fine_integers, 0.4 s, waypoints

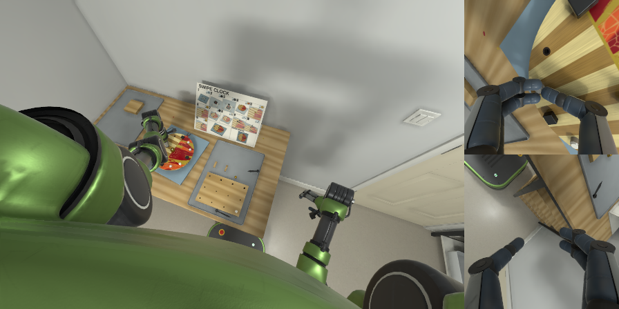R 384 -252 978, 24 35 -91, 52 74 42, 56, tips 0 -37 145, 12 36 147, -12 36 147. L 508 609 900, 32 28 -91, -69 -58 -43, 0, tips 0 8 129, 12 -8 130, -12 -8 130. Base. Camera 92 23 1828, 43 16 -89, 34 -94 0
38421,-25182,97792,8837,28113,6268,5567,0,-3678,14495,1152,3598,14666,-1151,3598,14660,50767,60916,90001,-24750,11534,-2513,0,0,798,12869,1152,-824,13025,-1152,-818,13026,0,0,0

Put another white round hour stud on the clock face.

38470,-25152,97791,8840,28119,6257,5578,0,-3693,14492,1152,3643,14670,-1152,3599,14664,50820,60928,90460,-24760,11546,-2503,0,0,691,12777,1151,-711,12994,-1152,-759,13023,5,-4,-4
